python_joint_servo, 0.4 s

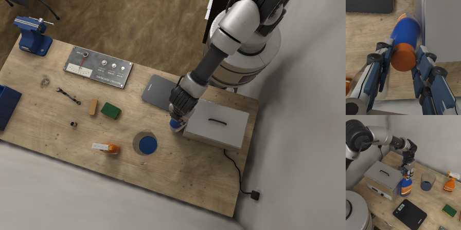R joints 69 32 99 -1 49 -5, 202 -459 252, -1 -1 -100, 89 45 -2, 37. Torso joints 230. Camera 350 -570 1108, -19 10 -98, 46 89 0
arm.servo_j([1.201, 0.560, 1.723, -0.022, 0.854, -0.082])
arm.gripper.move(0.037)
torso.move(0.230)

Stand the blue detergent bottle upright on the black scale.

arm.servo_j([1.195, 0.557, 1.719, -0.028, 0.864, -0.127])
arm.gripper.move(0.028)
